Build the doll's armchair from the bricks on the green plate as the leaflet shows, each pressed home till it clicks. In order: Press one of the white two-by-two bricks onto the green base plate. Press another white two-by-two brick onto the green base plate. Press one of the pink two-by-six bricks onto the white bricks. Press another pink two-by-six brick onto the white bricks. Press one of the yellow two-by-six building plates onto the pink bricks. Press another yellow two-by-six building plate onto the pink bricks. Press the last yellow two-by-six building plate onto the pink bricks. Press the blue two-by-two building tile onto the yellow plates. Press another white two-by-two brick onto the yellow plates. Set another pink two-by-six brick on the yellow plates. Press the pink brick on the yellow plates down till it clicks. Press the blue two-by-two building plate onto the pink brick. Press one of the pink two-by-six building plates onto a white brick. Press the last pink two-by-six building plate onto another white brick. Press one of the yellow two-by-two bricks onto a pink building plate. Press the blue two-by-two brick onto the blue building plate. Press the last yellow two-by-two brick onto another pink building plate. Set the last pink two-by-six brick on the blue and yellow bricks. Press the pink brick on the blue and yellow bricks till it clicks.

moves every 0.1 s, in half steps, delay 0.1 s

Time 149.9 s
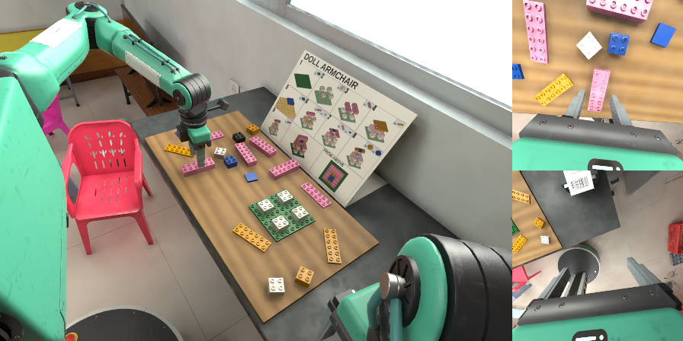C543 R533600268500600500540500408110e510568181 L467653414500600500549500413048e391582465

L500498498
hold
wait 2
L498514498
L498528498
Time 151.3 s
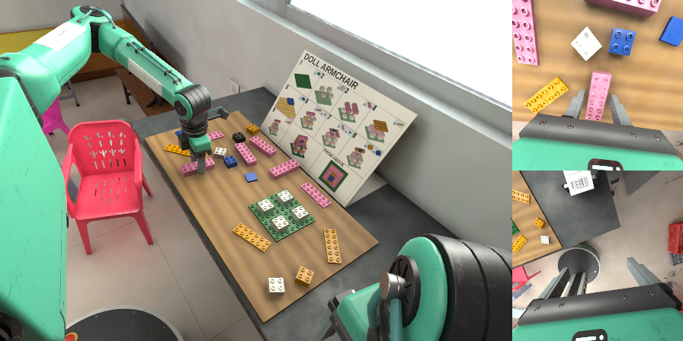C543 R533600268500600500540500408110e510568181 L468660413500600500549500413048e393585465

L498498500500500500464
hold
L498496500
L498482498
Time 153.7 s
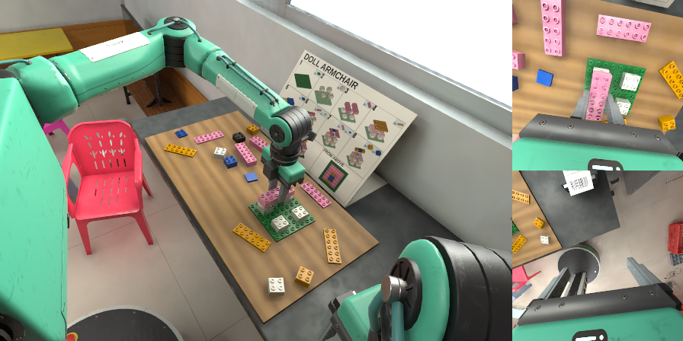C543 R533600267500600500540500408110e510568181 L524651382500600500555500417031e454580442

hold
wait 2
L496498502
hold
hold
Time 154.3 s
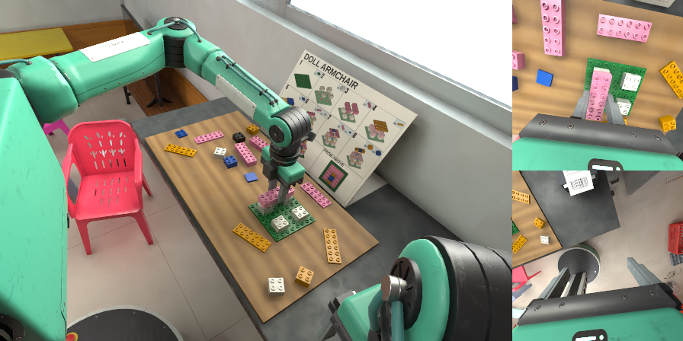C543 R533600267500600500540500408110e510568181 L523651382500600500555500417031e454580442

hold
L498500502
L500502502
L500506500
L498508500
L498504502
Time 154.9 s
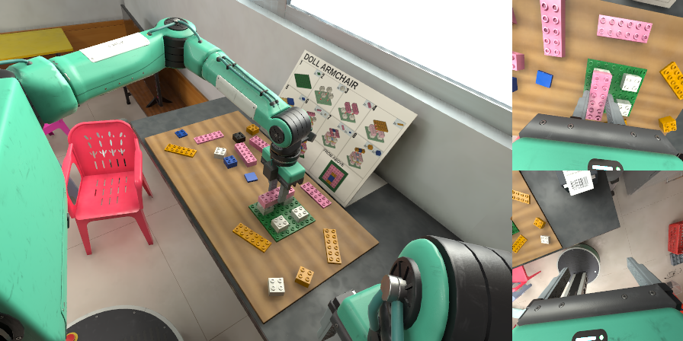C543 R533600267500600500540500408110e510568181 L524652382500600500555500417031e454580442

L500500504
L498500504
L494500502
L492500499
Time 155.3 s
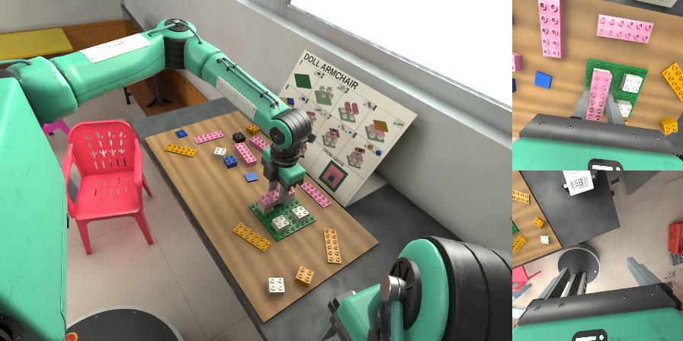C543 R533600267500600500540500408110e510568181 L524653383500600500555500417031e454581442

L494500496
L498500496
L500500496
L500500500
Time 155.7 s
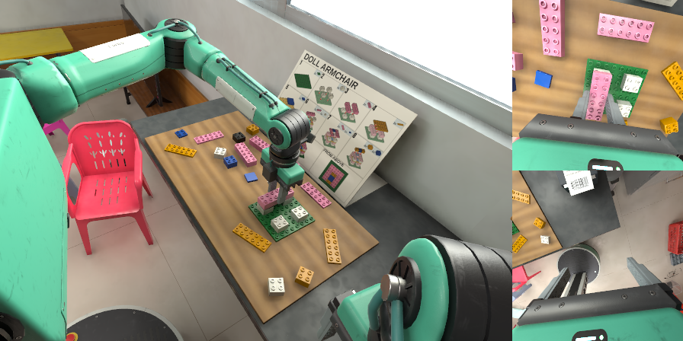C543 R533600267500600500540500408110e510568181 L523653382500600500556500417031e454581442

L498504502
L498510504
L498518502
L498524502502500502500
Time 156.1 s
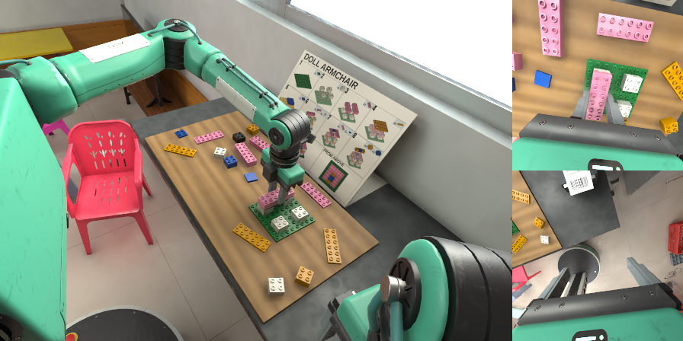C543 R533600267500600500540500408110e510568181 L524653382500600500556500417031e454581442

L498528502
L498524502498500500500
L498522502494500496500
L498520502496500498500
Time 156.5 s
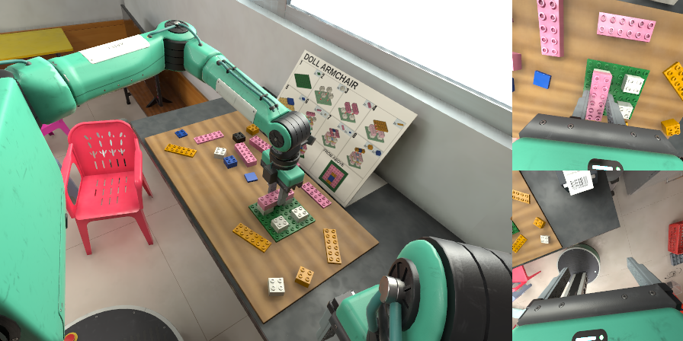C543 R533600267500600500540500408110e510568181 L524654382500600501556501417032e455582441

L498518502502500502500
hold
L498518502
hold
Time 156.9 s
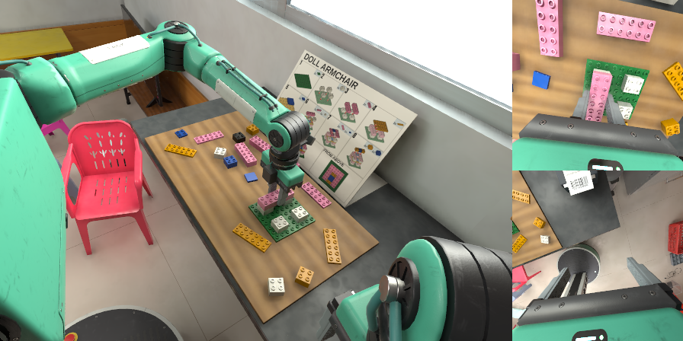C543 R533600267500600500540500408110e510568181 L524654382500600500556500417031e455582442

hold
L498508502
L498502502500500500510
L498500502500500500509
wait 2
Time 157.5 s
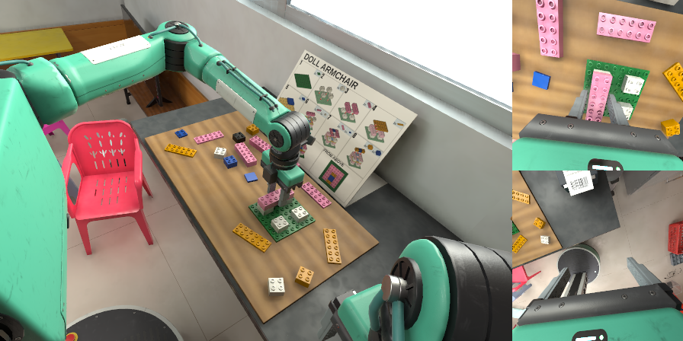C543 R534600267500600500540500408110e510568181 L524654382500600500556500417041e454582442

L494492498
L496478500
L498462504500500500508
L501450518e492474505
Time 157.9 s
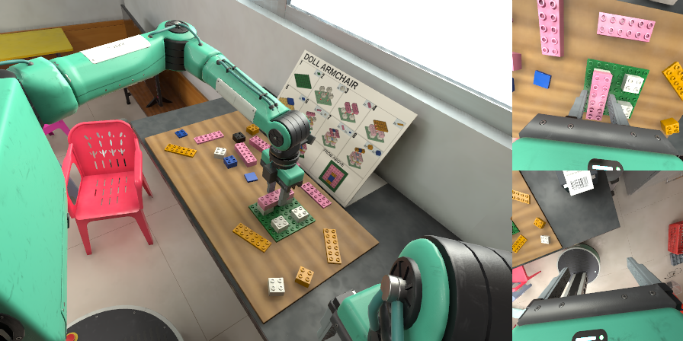C543 R533600267500600500540500408110e510568181 L524653382500600500556500417040e454581442

L507450538500498500500e487476509
L513474563e481488514
L518500581500498500500
L519516591
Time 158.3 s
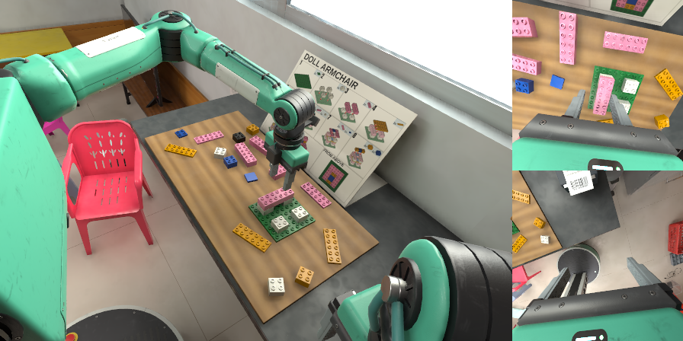C543 R533600267500600500540500408110e510568181 L525644390500600500556500417048e451577444

L519520591500498500500
L517522583
L514520571500498498500
L510524551
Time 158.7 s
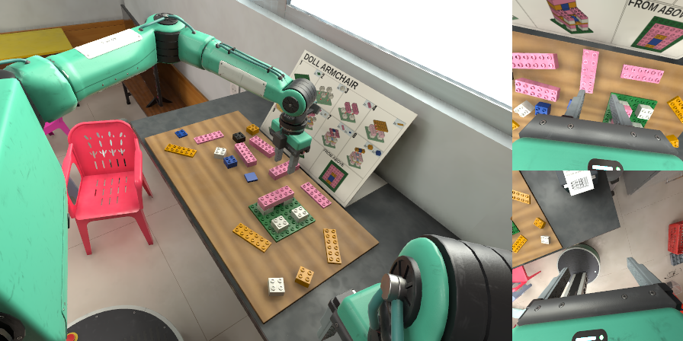C543 R533600268500600500540500408110e510568181 L530648409499600500557500418048e447580448

L506526532500498500500e504510498
L501516514502498500500
hold
L498498500
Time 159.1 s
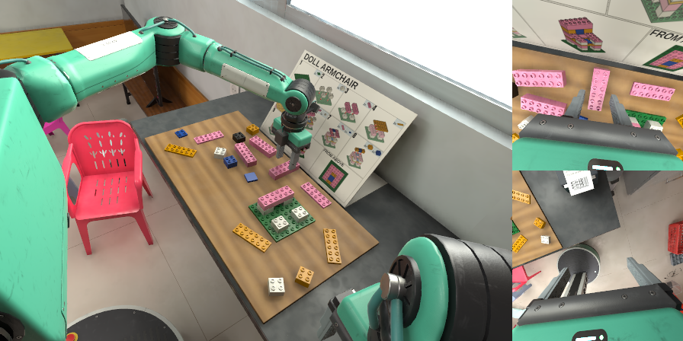C543 R533600268500600500540500408110e510568181 L532653417499600500559500419048e446582448

hold
L498500500
L498514500
L498526500
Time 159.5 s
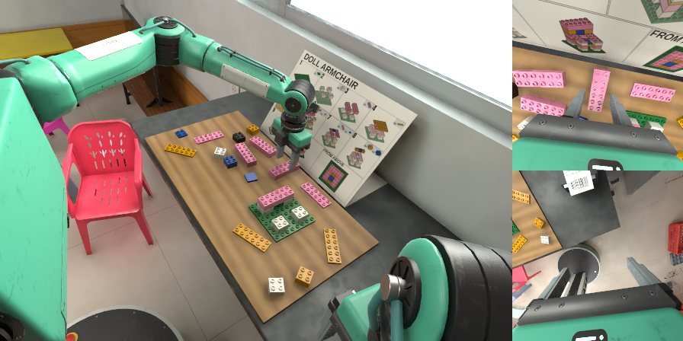C543 R533600267500600500540500408110e510568181 L532654417500600500559501419048e446582448

L498528500
L498522500
L498514500
L498508500
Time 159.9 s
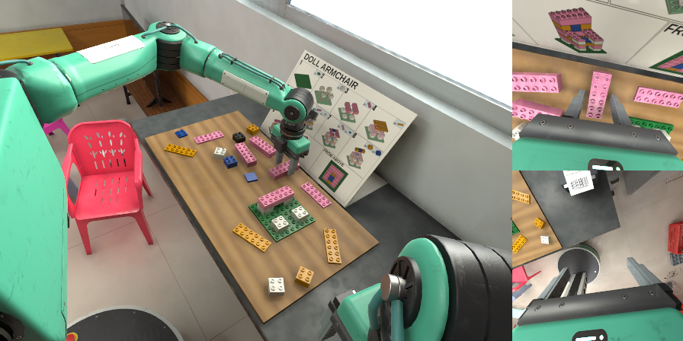C543 R533600267500600500540500408110e510568181 L532659417500600500559501419048e446585448

hold
hold
L498498500498500500460
L498498500498500500460
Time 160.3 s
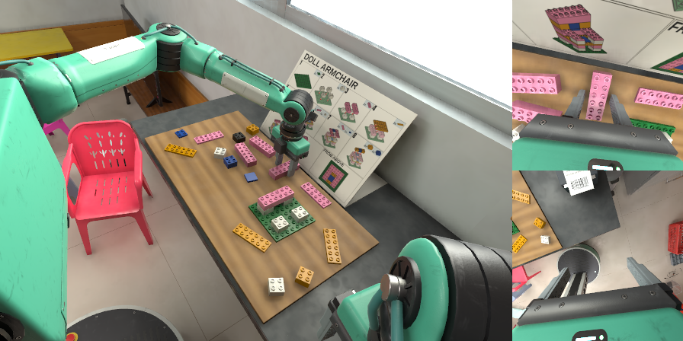C543 R533600267500600500540500408110e510568181 L532660417500600500559500419048e446586448

L496498500500500500460
hold
L498494500
L498480500
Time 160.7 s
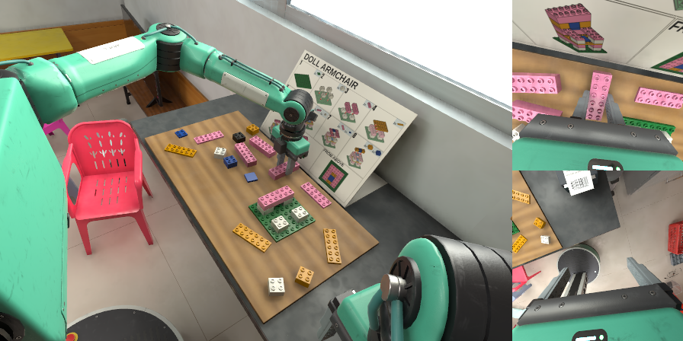C543 R533600267500600500540500408110e510568181 L532660417499600500559500419031e446586448

L498462494
L498448478
L497442460500502500500e511470491
L497444438e521470484
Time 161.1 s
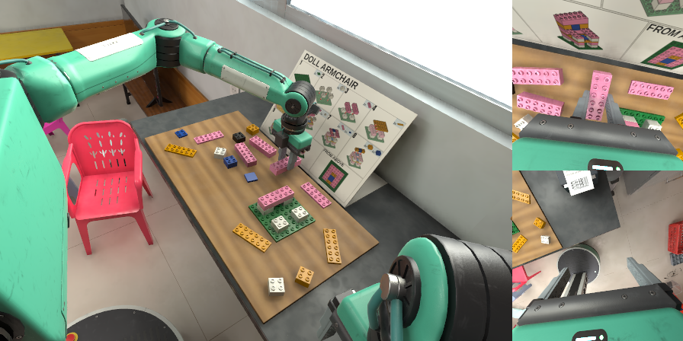C543 R533600268500600500540500408110e510568181 L532652414500600500558500419031e446583448

L498452420500502500500e528474478
L499470406
L500484396500502500500
L500492392
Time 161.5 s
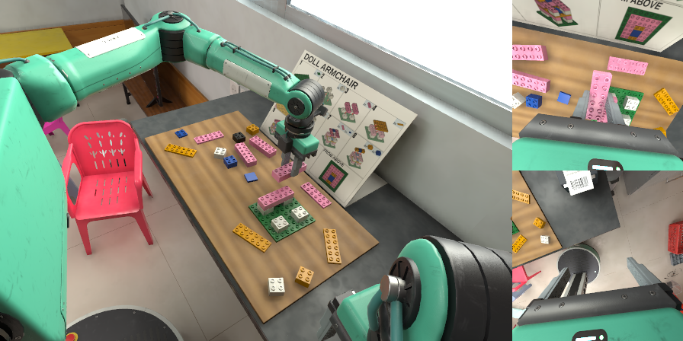C543 R533600267500600500540500408110e510568181 L532643396500600500557500418031e452577444

L498496394500502500500e549498456
L497500408e543496459
L496504426e533498465
L496514452498502500500
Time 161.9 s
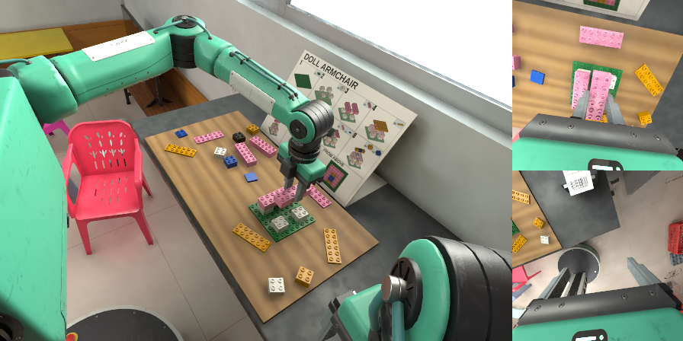C543 R533600267500600500540500408110e510568181 L532643374500600501556501417031e461576435

L498520474
L499514490
L498504498
hold
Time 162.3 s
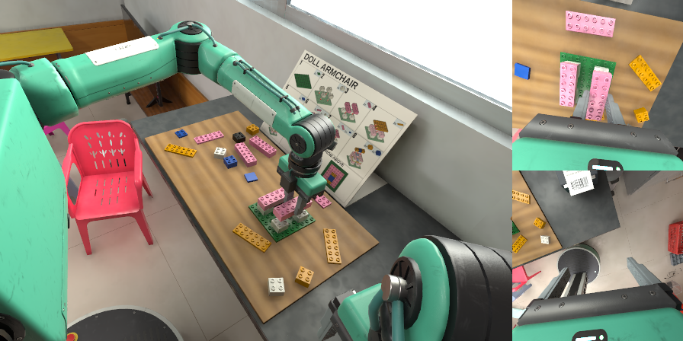C543 R534600267500600500540500408110e510568181 L532646369499600500556500417031e465578431

hold
L498512500
L498524500
L496524500
L498518500
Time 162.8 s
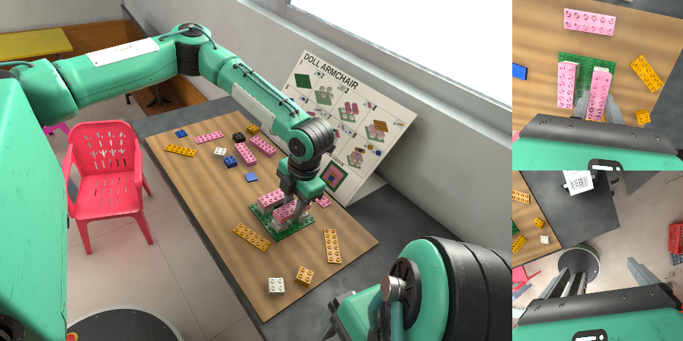C543 R533600267500600500540500408110e510568181 L532649369499600500556500417031e465579431

L498512500
L498508502
L498504502
L500500504
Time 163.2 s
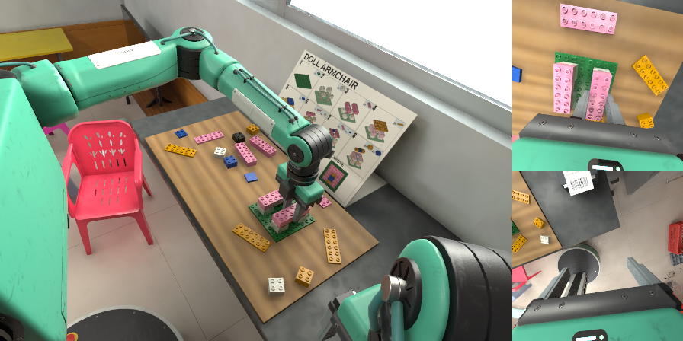C543 R533600267500600500540500408110e510568181 L532652369499600500556500417031e465581431

L498500502500500498500
L494500502
L492498499
L494500496
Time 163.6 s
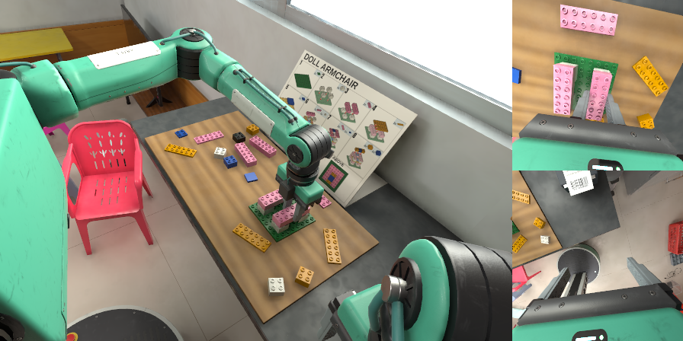C543 R534600267500600500540500408110e510568181 L532653369500600500556500417031e465581431

L498500496
L502500498
L500500500
L498502504
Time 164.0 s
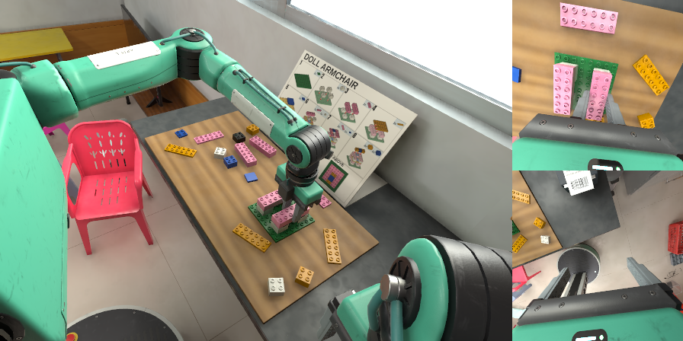C543 R533600267500600500540500408110e510568181 L532653368500600500556500417031e465581431

L498510504
L498518502
L498522502504500502500
L498526502
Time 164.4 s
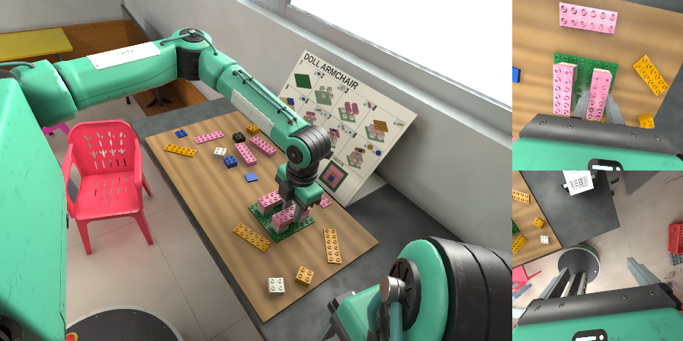C543 R533600267500600500540500408110e510568181 L532653368500600500556500417031e465582431

L498522502498500500500
L498522502494502496500
hold
L498522502502500502500
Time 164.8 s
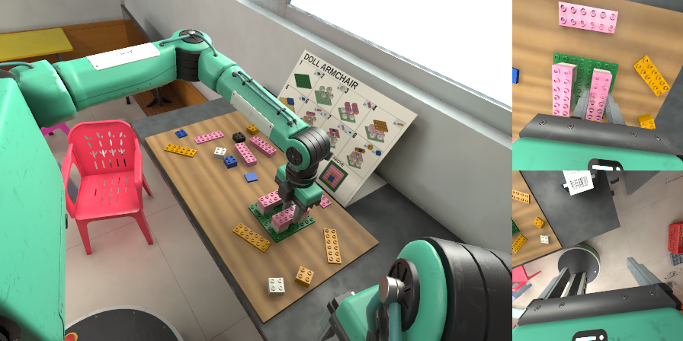C543 R533600267500600500540500408110e510568181 L532654368501600499555499417031e465583431

hold
hold
L496520502
hold
L498518502
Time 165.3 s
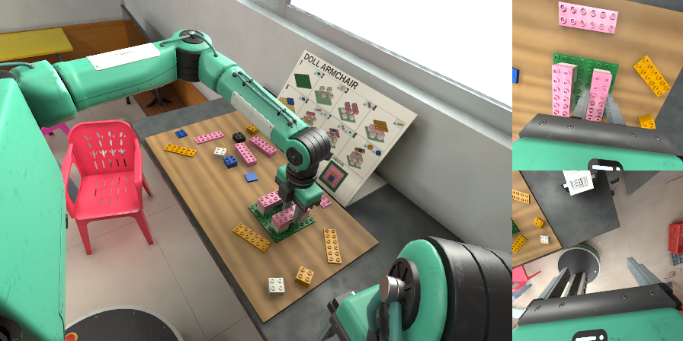C543 R533600267500600500540500408110e510568181 L532654368500600500556500417031e466583431

L498510502e502500498
L496502502500500500510e502494498
L496500502500500500509
L498498502
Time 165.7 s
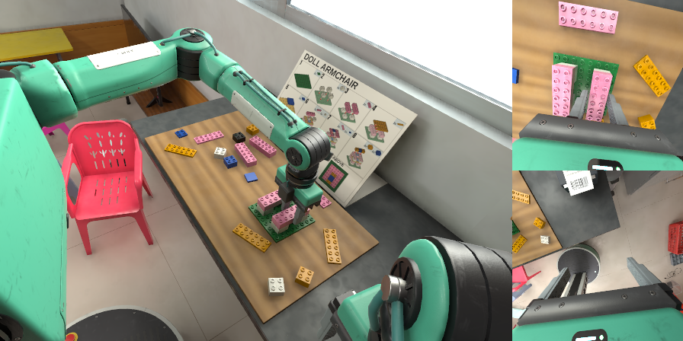C543 R534600267500600500540500408110e510568181 L532654369500600500556500417041e466582431

hold
L496492500
L496480500
L500464500500504500540
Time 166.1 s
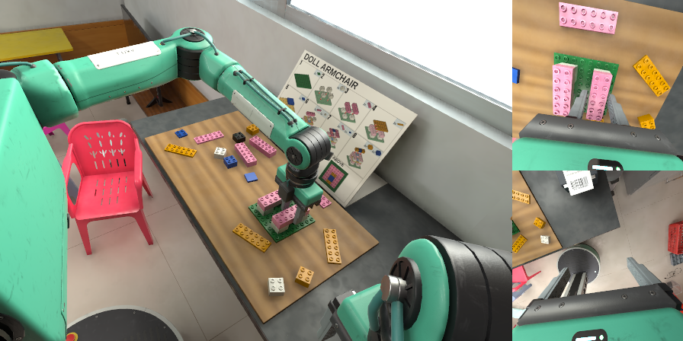C543 R533600267500600500540500408110e510568181 L532653369500600500556500417040e465581431

L510454493500514500540
L523452484500526500540
L542472473500532500535
L561494461500532500500
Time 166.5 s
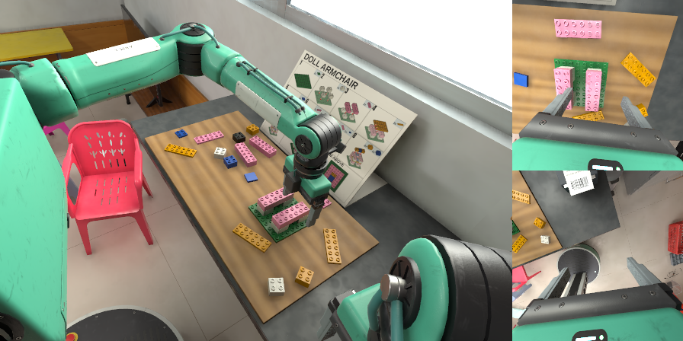C543 R533600267500600500540500408110e510568181 L536644366500600500544500410103e467578429

L569506455500532500500e549510430
L567512457500532500500e550512424
L557520463500532500500
L546530470500534498500
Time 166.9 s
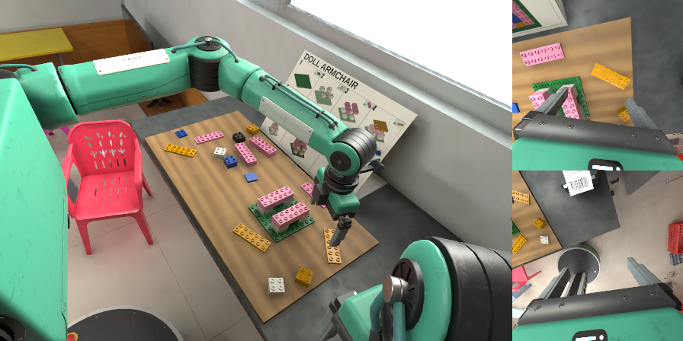C543 R534600267500600500540500408110e510568181 L551646357499600500521500402110e477579415

L531534482500534498500
L519528488500530498500
L508516495500518498500
hold
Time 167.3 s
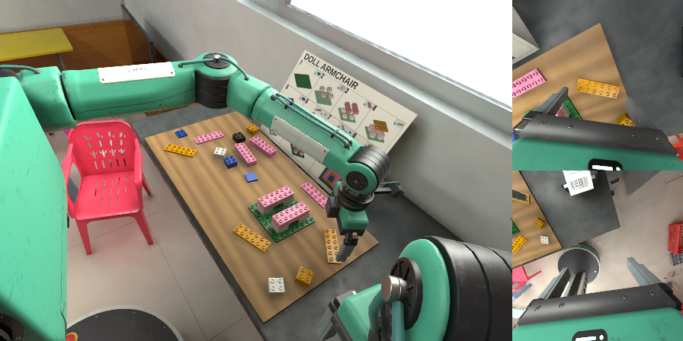C543 R534600267500600500540500408110e510568181 L558653353499600500498500400110e482584406

hold
hold
L498516500
L498534500
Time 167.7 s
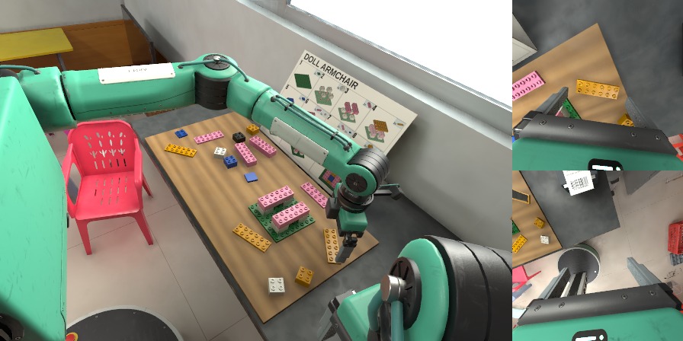C543 R533600267500600500540500408110e510568181 L558653353500600500497500400110e482585406

L496538500500502500500
L496528502
L496518502
L498508502e505500492
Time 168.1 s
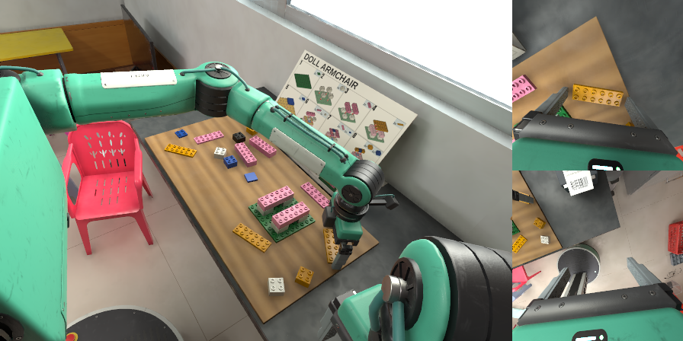C543 R534600267500600500540500408110e510568181 L557661353500600500496500400110e482589405

Le505498492
hold
hold
L496500500500500500460
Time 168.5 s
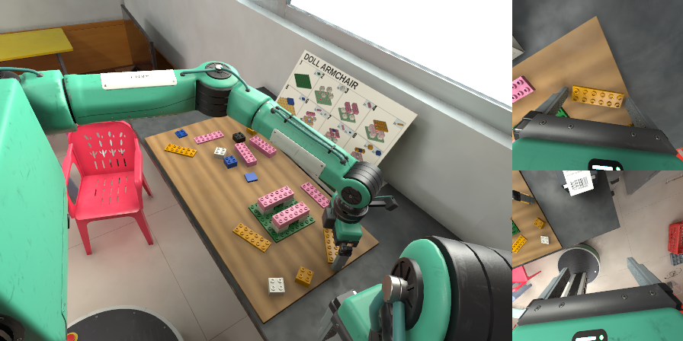C543 R534600267500600500540500408110e510568181 L558662353500600500496500400110e482589405

L496498500500500500460
L496498500500500500460
L498498502500500498490
L498494502500500498490
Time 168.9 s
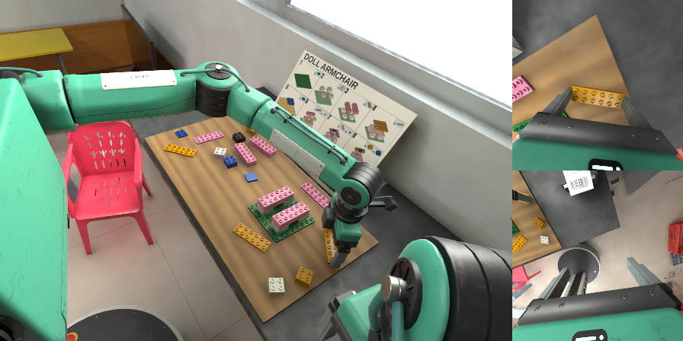C543 R533600267500600500540500408110e510568181 L557662353500600500496500400095e482589405

L498480500500500500490
L496464500
L496446500
L492434503500496500500
